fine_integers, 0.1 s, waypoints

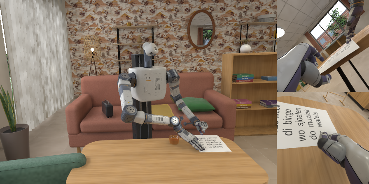R 478 107 -4, -11 22 -97, 87 48 1, 37, tips 53 88 74, 24 130 111, 4 149 106, -17 141 101, -39 123 85. L 358 328 7, 80 -20 -57, -52 24 -82, 26, tips 15 -19 124, 15 -75 125, 6 -44 75, -10 -40 66, -21 -39 59. Base. Camera 1591 -770 676, -90 39 -19, 41 91 -3
47776,10678,-351,-14830,-25201,-1976,3679,5258,8774,7429,2417,12980,11087,440,14926,10634,-1681,14139,10099,-3861,12322,8454,35832,32798,704,-13430,19258,-9255,2595,1524,-1857,12432,1486,-7544,12523,632,-4358,7452,-980,-3995,6622,-2096,-3902,5949,0,0,0

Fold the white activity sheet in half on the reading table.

47659,10769,-390,-14787,-25190,-1908,3528,5361,8771,7425,2360,12981,11087,437,14844,10717,-1703,13983,10253,-3869,12323,8450,37111,32230,904,-13432,19267,-9258,1735,1527,-2374,12431,1494,-6804,12524,632,-4362,7476,-972,-4007,6518,-2067,-3903,5951,-7,31,0
